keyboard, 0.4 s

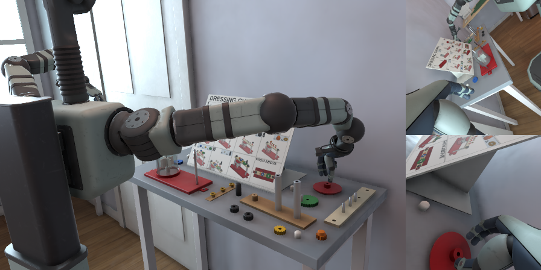R 353 420 921, 1 100 4, -7 -4 100, 31, tips 13 17 105, 20 61 105, 6 61 105, -8 33 55. L -474 240 1332, 0 100 -1, -93 1 36, 81, tips 12 11 103, 20 -90 104, 5 -89 105, -8 -34 55. Base. Camera 469, -2 27 96, 100 7 0

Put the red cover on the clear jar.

R> d1 f6 s1 x1
